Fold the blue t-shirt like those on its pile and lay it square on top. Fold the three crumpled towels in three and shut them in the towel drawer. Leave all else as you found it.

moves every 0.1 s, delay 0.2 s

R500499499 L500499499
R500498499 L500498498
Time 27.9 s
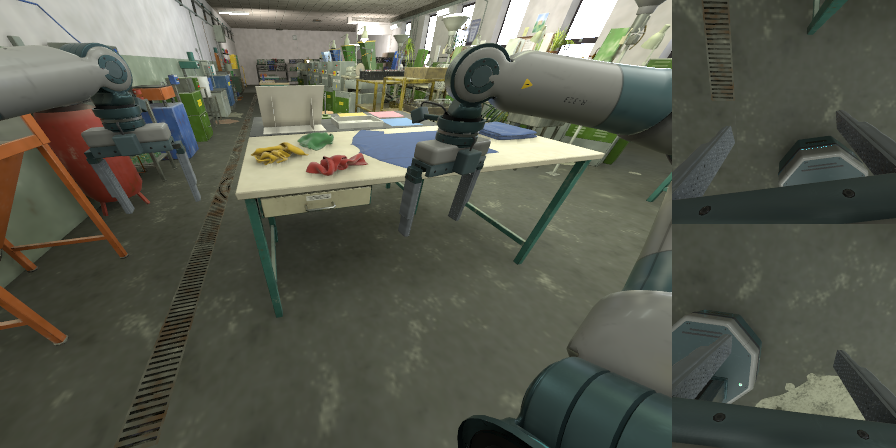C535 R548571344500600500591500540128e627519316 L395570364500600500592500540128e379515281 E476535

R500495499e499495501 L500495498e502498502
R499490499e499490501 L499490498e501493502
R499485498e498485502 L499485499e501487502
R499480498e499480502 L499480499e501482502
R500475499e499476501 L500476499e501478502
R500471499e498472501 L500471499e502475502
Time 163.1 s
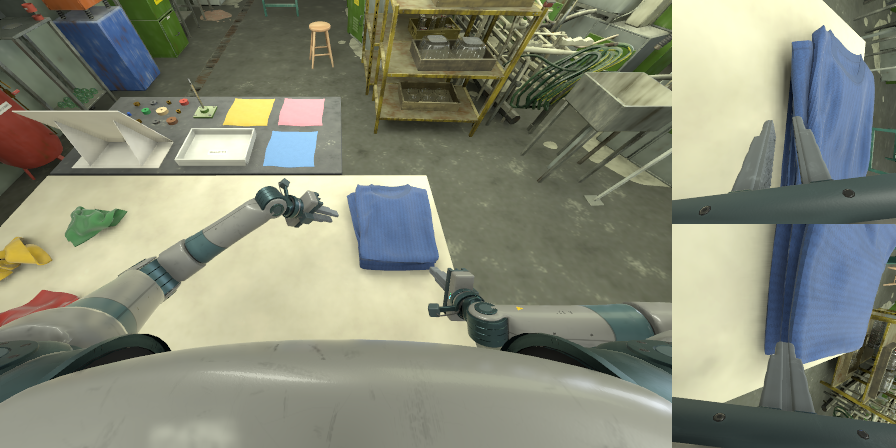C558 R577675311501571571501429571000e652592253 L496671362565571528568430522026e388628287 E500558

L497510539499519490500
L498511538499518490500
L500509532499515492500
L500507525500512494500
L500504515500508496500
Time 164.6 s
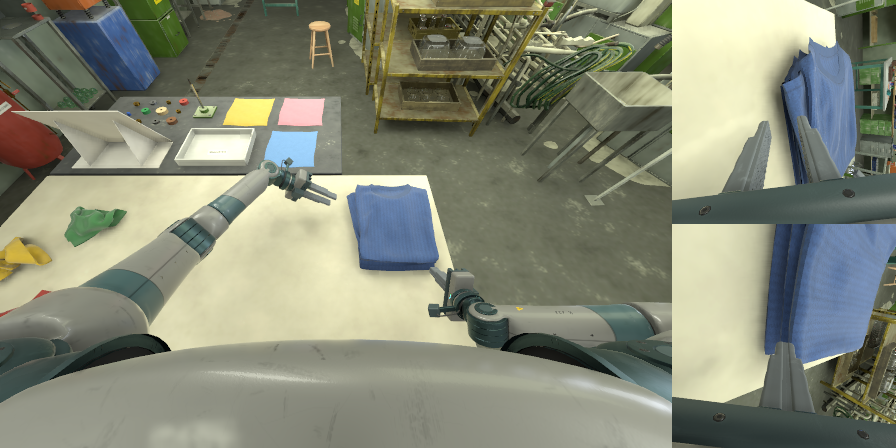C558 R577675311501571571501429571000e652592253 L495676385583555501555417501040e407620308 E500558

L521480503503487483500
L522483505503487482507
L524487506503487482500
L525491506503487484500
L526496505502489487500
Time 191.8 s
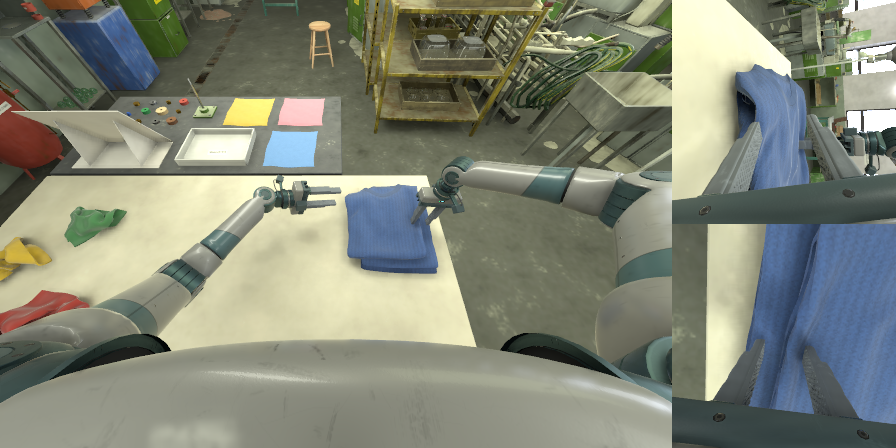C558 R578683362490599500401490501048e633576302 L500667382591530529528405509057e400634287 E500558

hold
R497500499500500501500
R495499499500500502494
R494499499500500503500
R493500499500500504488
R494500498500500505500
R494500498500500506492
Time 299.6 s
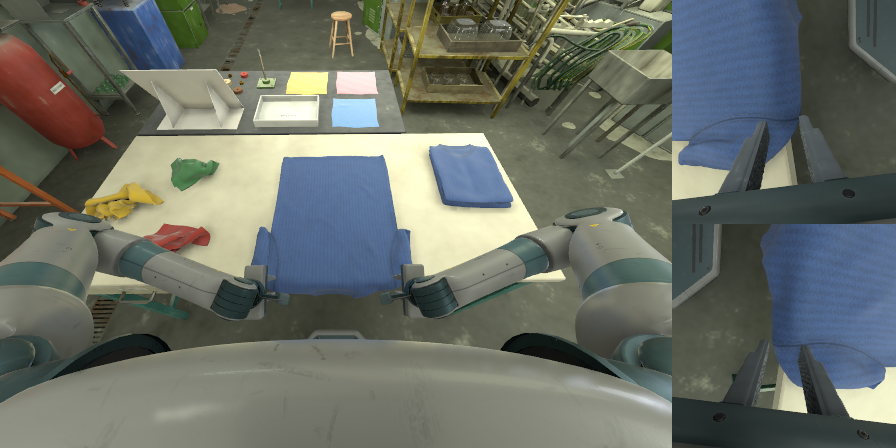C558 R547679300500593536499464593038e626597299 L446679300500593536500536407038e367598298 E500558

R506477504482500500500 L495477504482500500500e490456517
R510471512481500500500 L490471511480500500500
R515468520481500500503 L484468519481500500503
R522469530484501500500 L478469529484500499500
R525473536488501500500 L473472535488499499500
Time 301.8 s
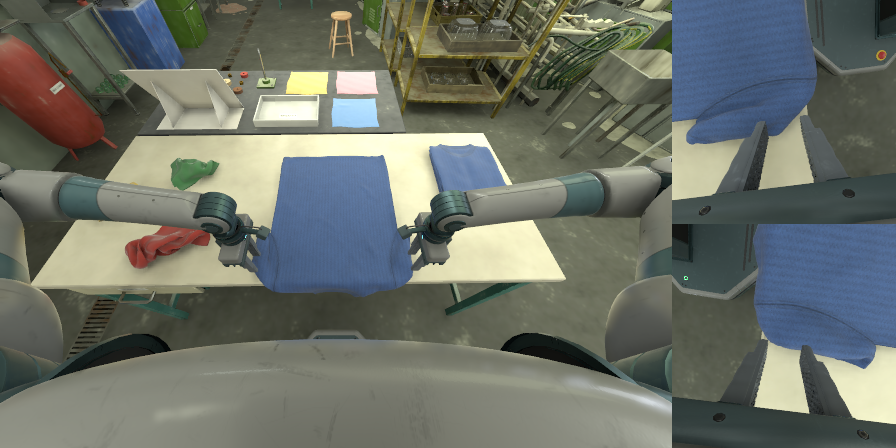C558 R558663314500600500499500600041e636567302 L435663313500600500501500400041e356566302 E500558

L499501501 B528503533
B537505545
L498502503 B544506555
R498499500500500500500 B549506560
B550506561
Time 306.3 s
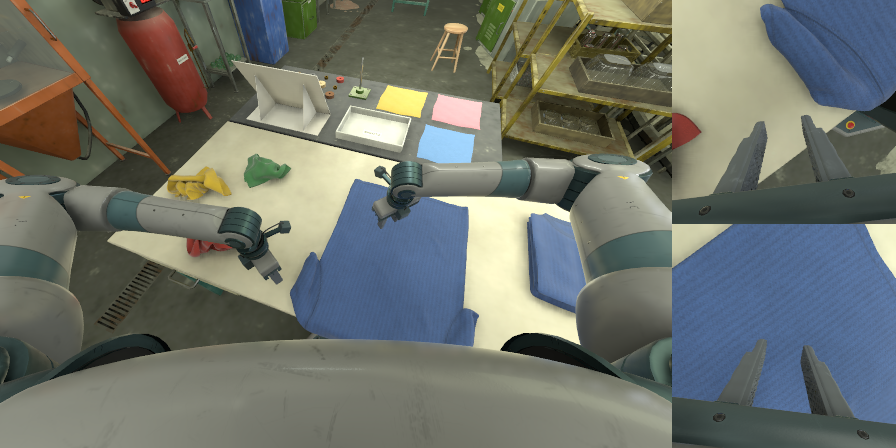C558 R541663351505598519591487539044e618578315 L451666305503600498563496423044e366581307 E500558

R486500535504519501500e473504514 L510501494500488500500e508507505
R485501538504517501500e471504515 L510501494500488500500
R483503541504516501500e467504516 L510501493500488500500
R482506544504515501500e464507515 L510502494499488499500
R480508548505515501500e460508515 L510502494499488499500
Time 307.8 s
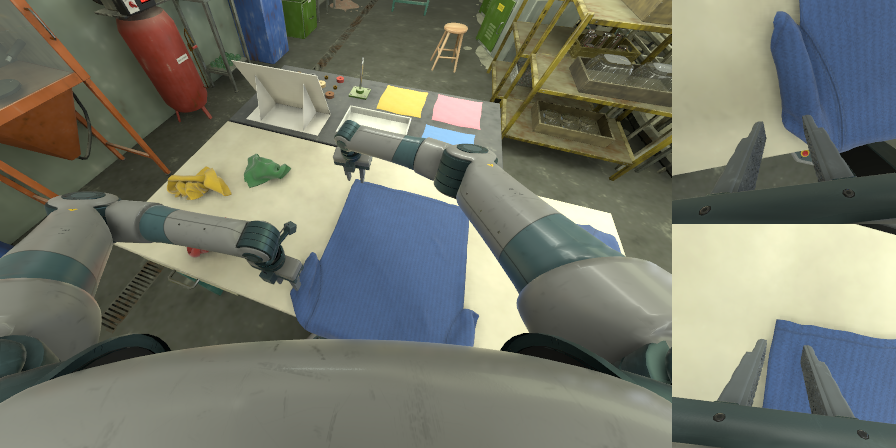C558 R519672409517595524594492467044e565586332 L463669298507600498593493463047e375593307 E500558

hold
hold
hold
hold
hold
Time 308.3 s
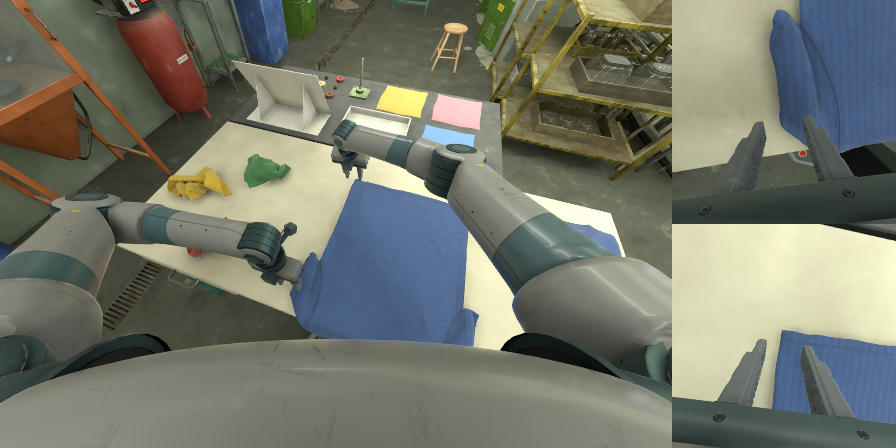C558 R518673412517595526593493465044e561586332 L463670298506600498593493465047e375594308 E500558

R502499499 L502498500
hold
hold
L501499499
R501498498
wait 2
R502502500 L500504498500500499500
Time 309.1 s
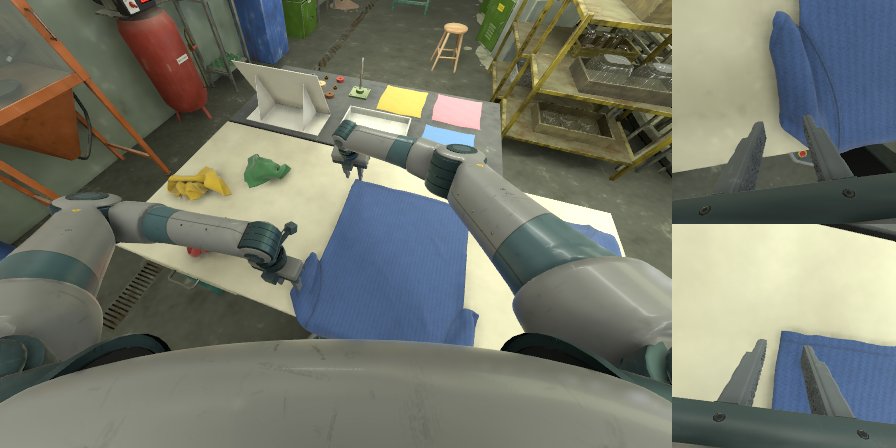C558 R518673412517595527593493465044e561586332 L463669298506600498593493465047e375594308 E500558

R502506501 L498510496499500498500
R502512502 L497517495499500496500
R501515502 L497522495499500495500
R502517501 L498525496499500496500
R501517500 L500525497499500497500
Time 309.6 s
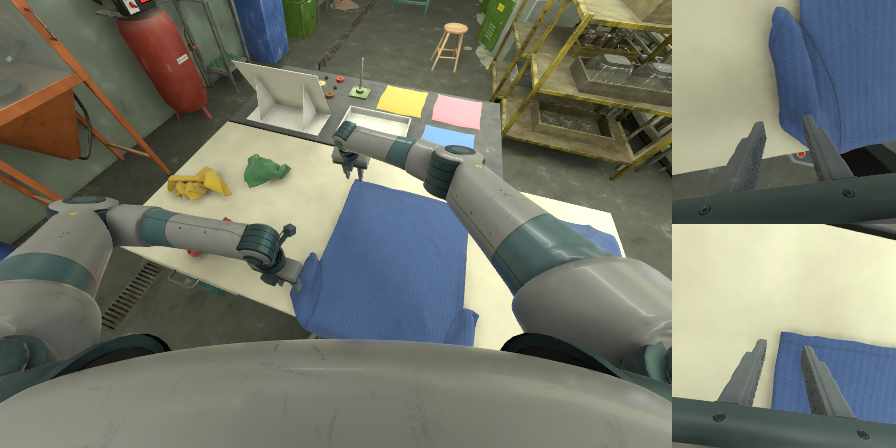C558 R518675413517595526593493465044e560587332 L463672297508600497593491465047e373595305 E500558

R501514500 L500521498
R502511499 L501516499
R502506498500500500500 L502509498500500499500
R504502497500500500493 L505503498500500499494
R505500497500500499500 L507501497
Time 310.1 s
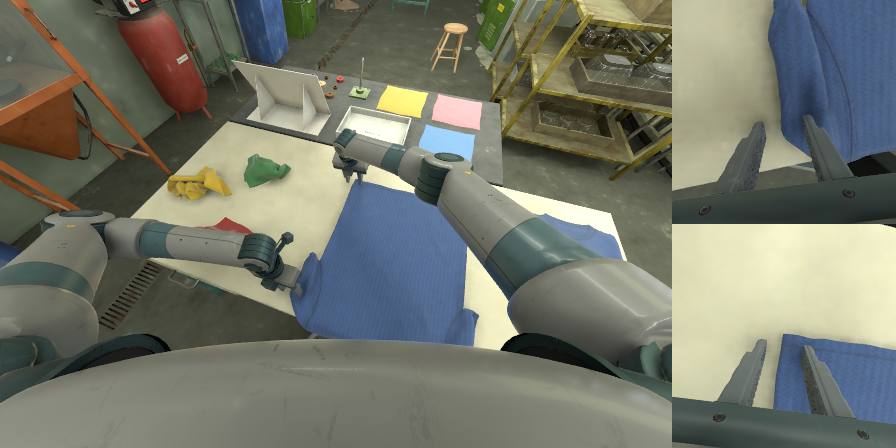C558 R519682413517595526593492465044e556591331 L462682296513599495593486465047e371599300 E500558

R506500497499500499493 L507500497499500499491
R507500497 L509500496499500498500
R507499497499500499493 L508499497499500498492
R508499496 L508499497
R507499497500500498493 L507499497500500499492
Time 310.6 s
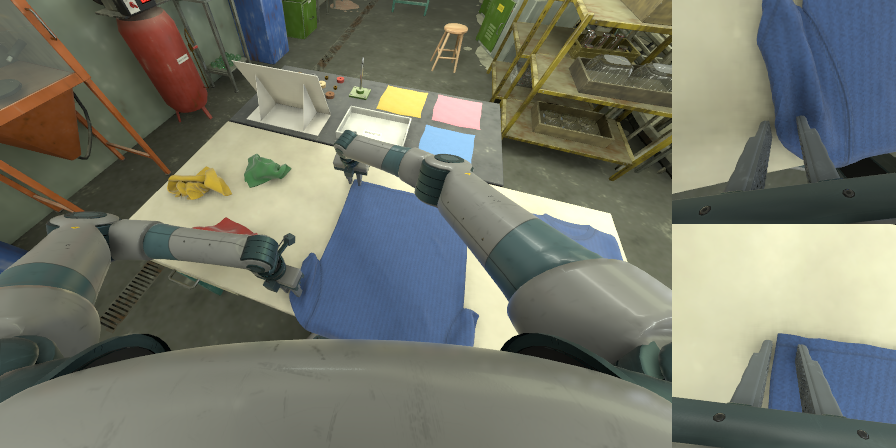C558 R520682413518595526593492465030e557591331 L464683296514599495593485465032e372600301 E500558

R507499497 L507499497500500499500
R506499497500500499497 L506498497500500499500
R505499497500500499500
R503499498
hold
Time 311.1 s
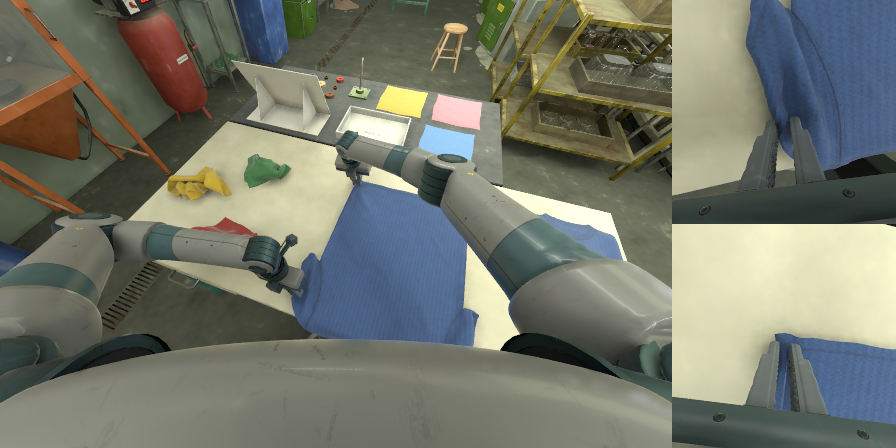C558 R522682412520595525593490465013e559591331 L466683295516599494592483466016e373601301 E500558

R501499499500500500494 L501499499500500500492
hold
L501500499500500500497
hold
R500499499500500500495
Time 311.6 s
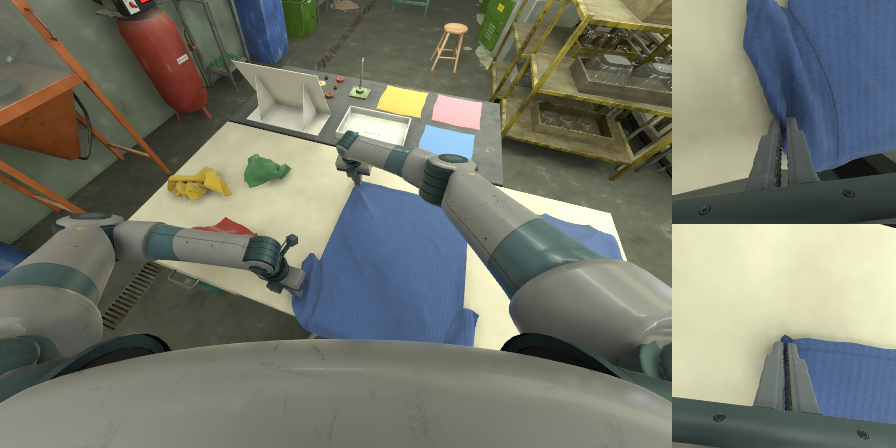C558 R523682412520595525593489465004e559591331 L467682295516599494592483466007e373601301 E500558

hold
hold
L500499499500500500490
hold
hold
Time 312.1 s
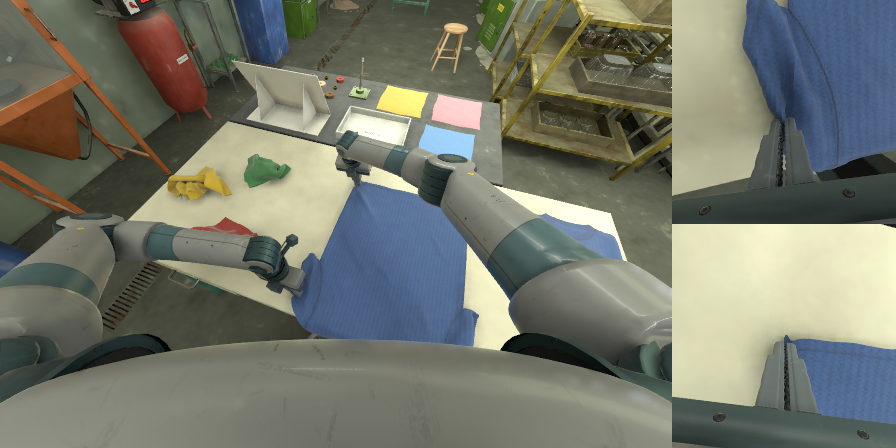C558 R523682412521595525593489465002e558591331 L467683295516599494592483466005e373601301 E500558

hold
hold
R503493498500500501500 L504492498
R505487497501500502500 L506484497501500501500e508495511
R507483497501500503500 L510477496501500503500
R509483496501500503500e522491502 L513475495501500504500
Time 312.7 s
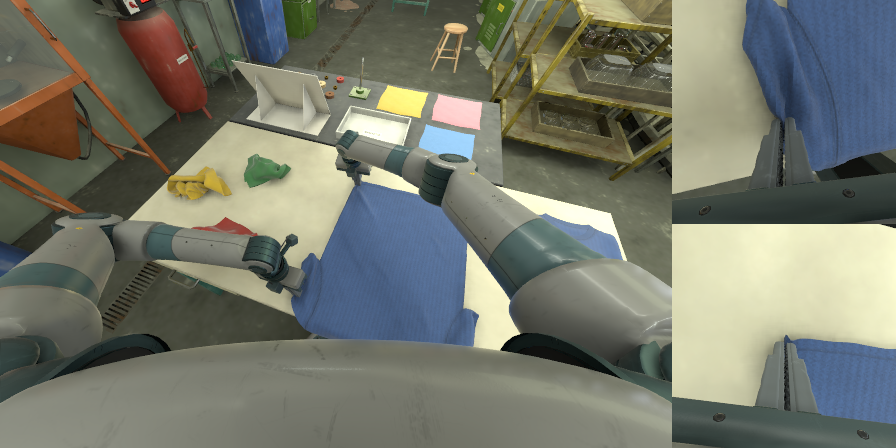C558 R523681412520595525593489465002e559591331 L467681295516599494592483466004e373601301 E500558

R511483496501500504500 L516474493501500505500
R513483495501500504500 L519475492502500505500
R514484494501500505500 L523476491502500506500
R516485494502500505500 L526477489502500506500
R519487493502500505500 L530479487502500507500
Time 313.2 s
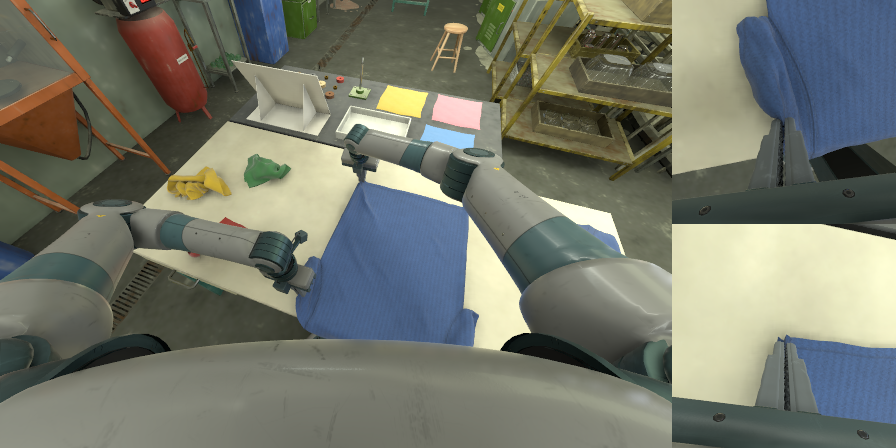C558 R527675411516595527594495465002e570588331 L473671292510599496593489465004e381600308 E500558

R521488493502500506500 L532482486503500507500
R522490492502500506500 L536485486503500507500
R524492491502500506500 L538488485503500506500e570500524
R524494491502500505500 L540491484502500506500e575487528
R525495491501500505500 L540494484502500506500e577475530
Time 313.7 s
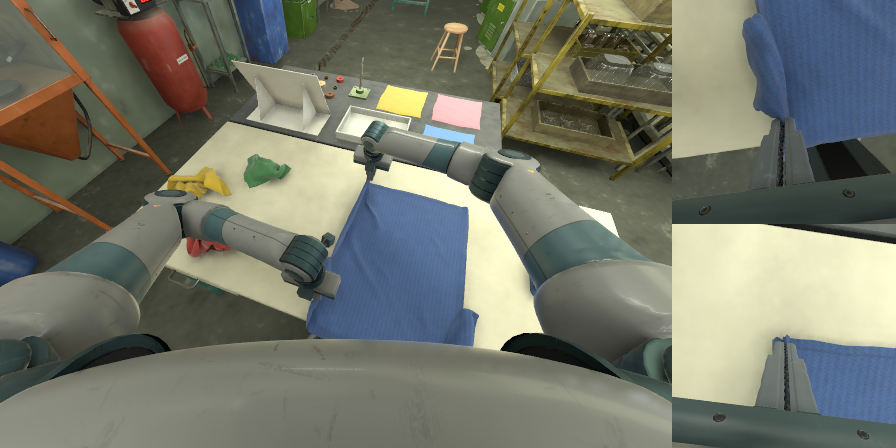C558 R535670408508595530594503465002e586587328 L486663287501600500594499465004e405605318 E500558

R524497491501500505500 L539497484502500506500e577470526
R523499491501500505500 L537500485502500506500e570476516
R521500491502500505500 L534502486502500505500e560486506
R518501492502500504500 L530503487501500505500e552489502
R514501493502500504500 L525504489501500504500e545486502
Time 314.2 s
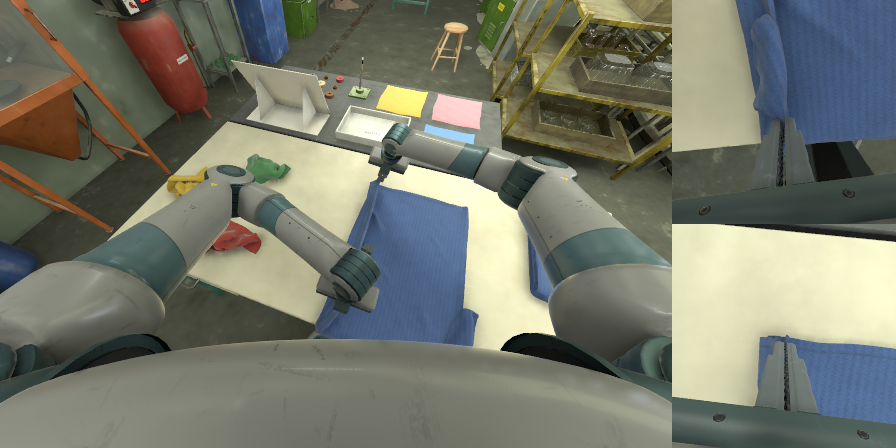C558 R544669404501595532593511465002e599587323 L502662281492600503593509465004e437597329 E500558

R512502494501500503500 L520505492501500503500e536488500
L512503494501500502500
R503500497500500501500 L506501497
hold
R499499499
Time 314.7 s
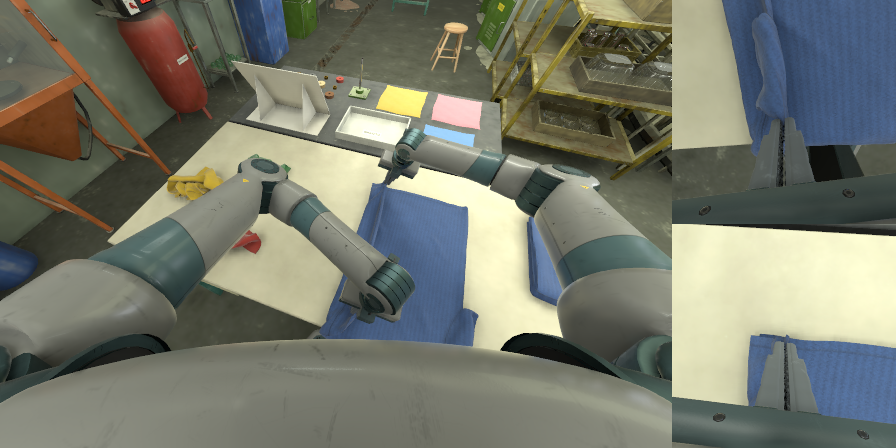C558 R550670402497594534593516466002e607587318 L511664277486599505593514466004e456593329 E500558

hold
hold
hold
L499500499
R498498499 L498500499
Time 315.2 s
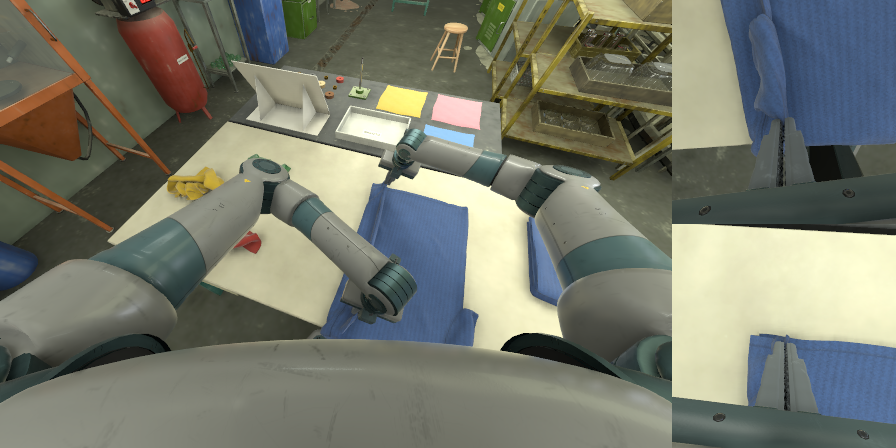C558 R550670402497594534593516466002e608588318 L512664277487599505593514466004e457593329 E500558

L497500499
hold
hold
R499499499
hold
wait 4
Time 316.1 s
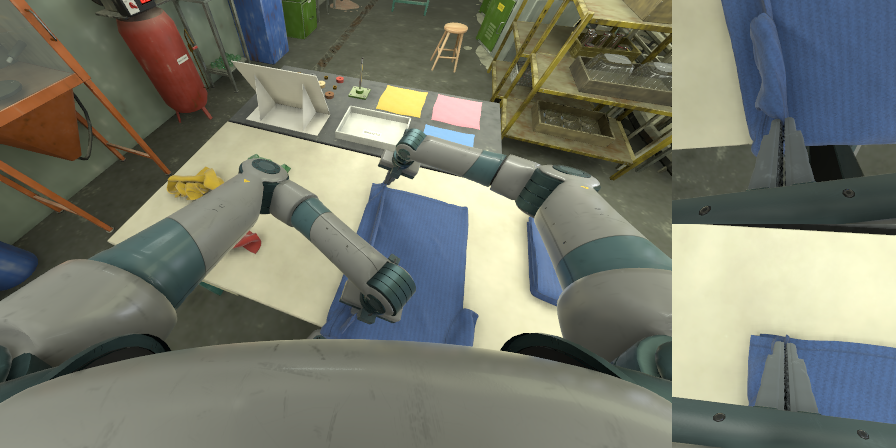C558 R550670402497594534593516466002e608588318 L511664277487599505593514465004e456593329 E500558

R506501497501500502500 L508504496501500502500
R512503494502500503500 L517509493501500504500
R518506492502500505500 L522513490502500505500
R518508492502500505500e519502486 L522515491502500505500
R517510493502500505500 L518516491502500505500
R513510494502500504500 L515517493502500505500
R510509494501500503500 L512515494502500504500
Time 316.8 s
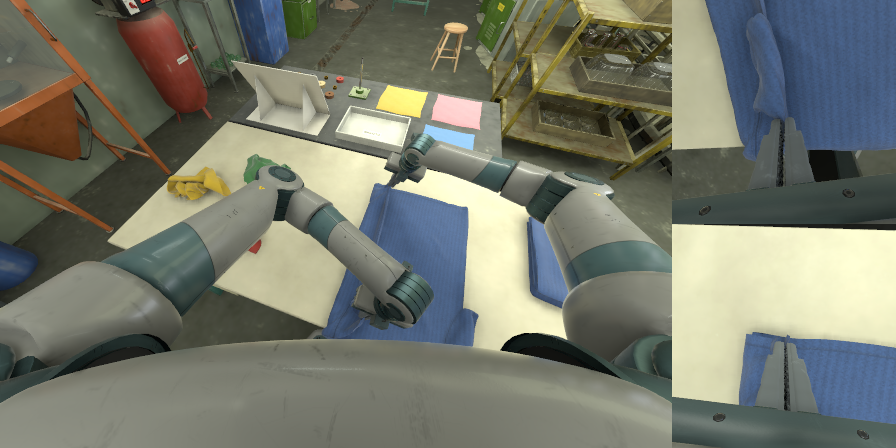C558 R555672400492593535592520466002e613589313 L517668275481598506592520466004e466595325 E500558

R508507495501500503500 L510512495502500503500
L506507497
hold
L500501499
hold
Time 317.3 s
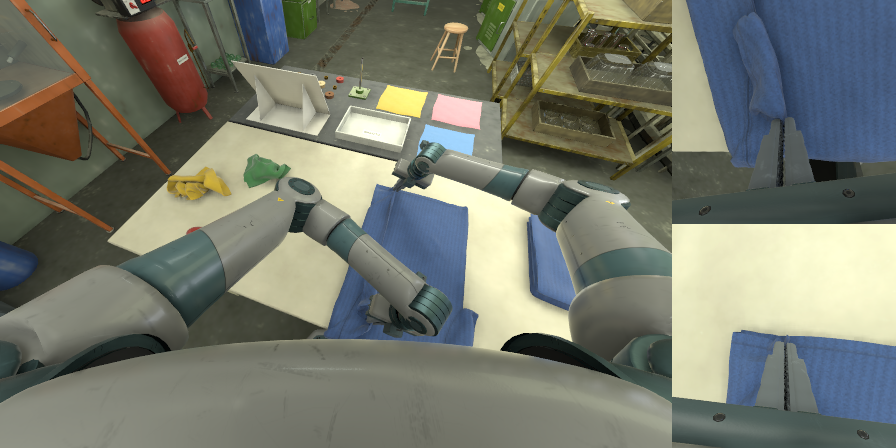C558 R560676398488592537591525466002e618590309 L523674273476597509591526466004e474599320 E500558

hold
hold
hold
R502501498500500501500 L502502498500500501500
R505504497501500502500 L505505496501500502500
R507506497 L508508496501500503500
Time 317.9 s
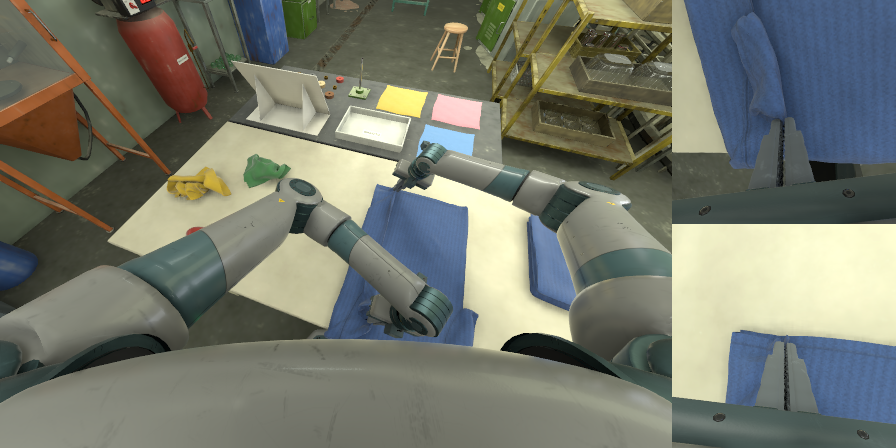C558 R560676399488592537591526466002e618590309 L523674273476597509591526466004e474599320 E500558

R507506496501500503500 L508508496
R504504497501500502500 L505506497501500502500
hold
L500500499
hold
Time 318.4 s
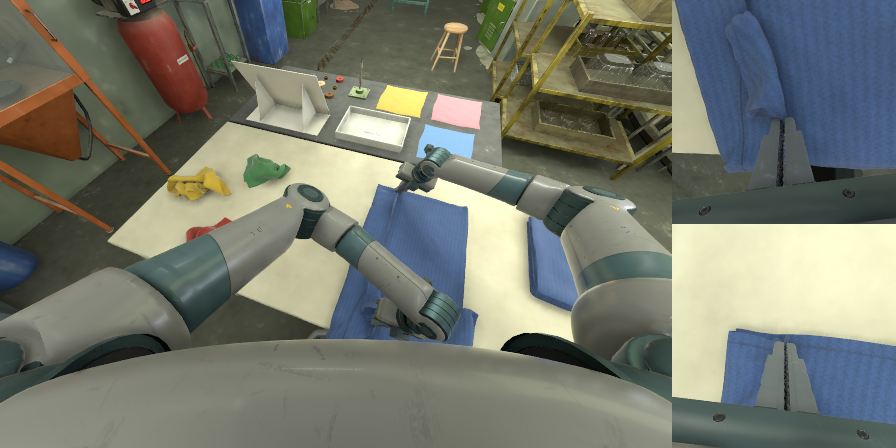C558 R562679398485591538590529466002e620591307 L526677272473596510590529467004e478600317 E500558

hold
hold
R501498498500500500512 L501499498500500500510
R503497498500500500526 L503497498500500500524
R505495497 L505496497
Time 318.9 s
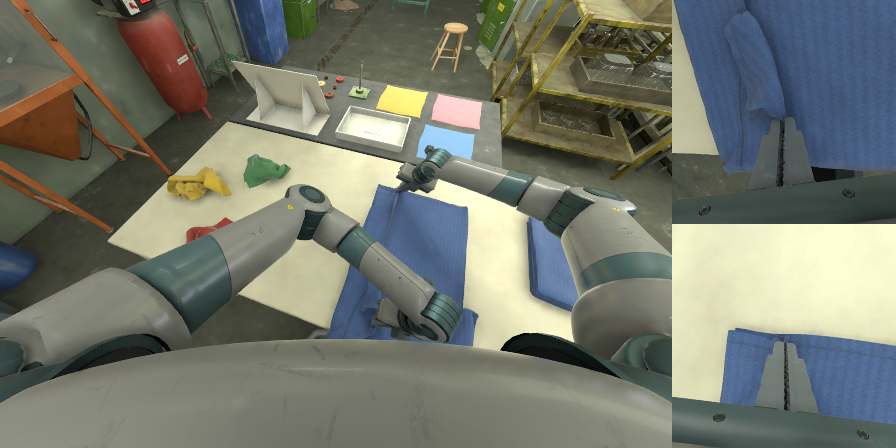C558 R562679398485591538590529467002e621591306 L526678272472596510590529467004e479600317 E500558

R506493496500500500506 L507494496500500499506
R508489496500500498500 L508491496500500498500
R508485496499500496504 L508486496499500496504
R509479495497500491500 L506479499497500491500
R509473493495500487500 L503472503495500487500
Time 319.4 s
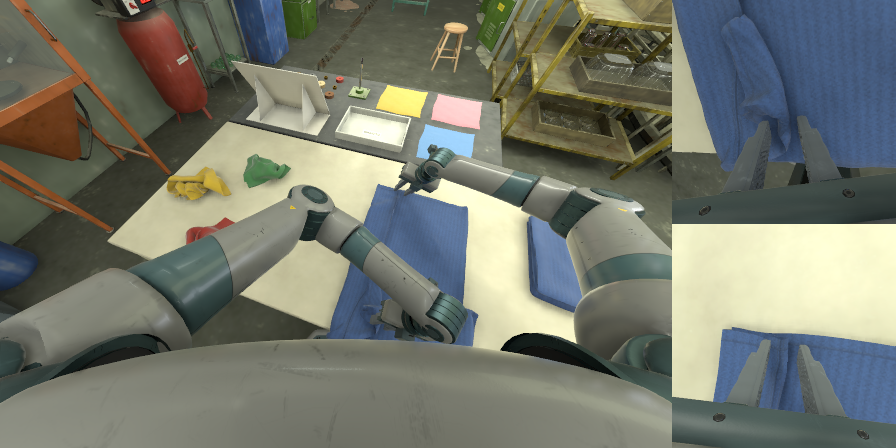C558 R565677397485591538590529467034e623590305 L528676271473596510590529467034e481600316 E500558

R509469490494500484500 L498469509494500484500e462485525
R510470488494500484500 L495470513495500485500
R508478489496500488500 L496479510496500489500
R505488493497500494503 L498489505498500494503
hold
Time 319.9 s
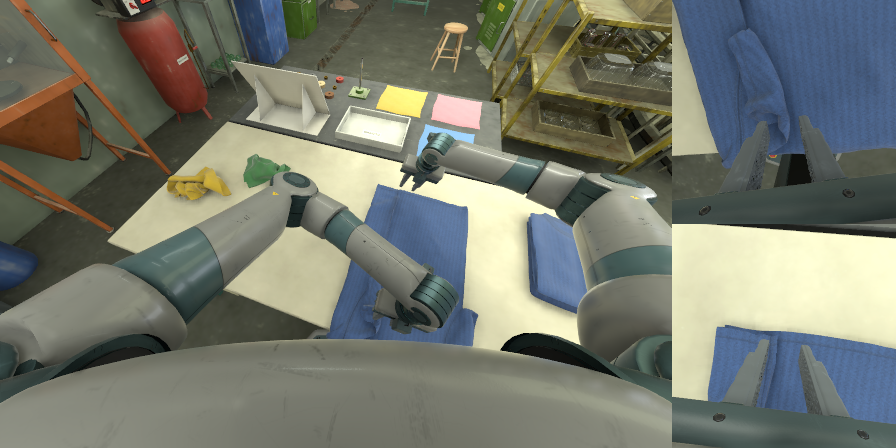C558 R569667394501595533593511466038e622584309 L530665273490599504593511466038e471595323 E500558

hold
hold
hold
L498499499
hold
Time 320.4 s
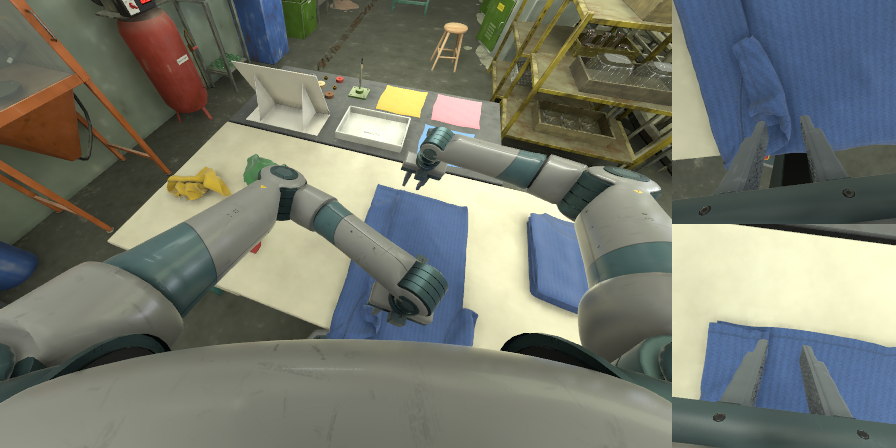C558 R570664392506595530594505465041e622582310 L529663274495600502594505465041e466594325 E500558

hold
hold
L490500504500500499495
L479501509500500498487
L466504515499500498500
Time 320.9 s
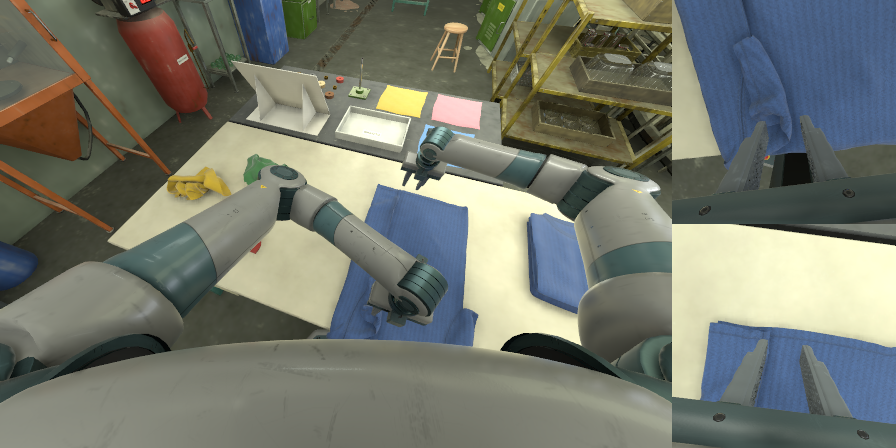C558 R570664392506595530594505465041e622582310 L529663274495600502594505465040e466594325 E500558

L459508518499500497492
L460512518498500496500
L465516516498500496492
L474519511499500496500
L482522507499500497500
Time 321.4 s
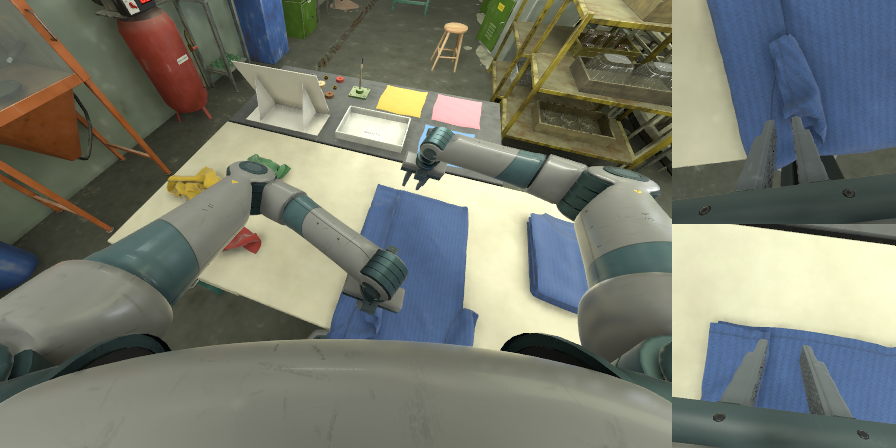C558 R570664392506595530594505465041e622582310 L516666281499600500594501465011e450595329 E500558

L490527503e479510495
L495531502e487512494
L498530500e493513493
L499525499e496512494
L502515498
